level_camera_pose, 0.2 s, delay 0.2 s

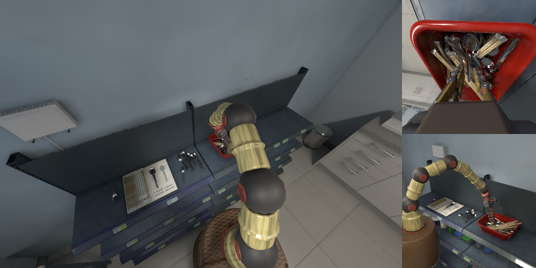R 206 846 673, 43 90 11, -55 16 82, 25. Base. Camera 957, 0 75 66, 100 0 0
R551711418543590511445516582025 B500500500

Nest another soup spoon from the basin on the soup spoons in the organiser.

R554716419
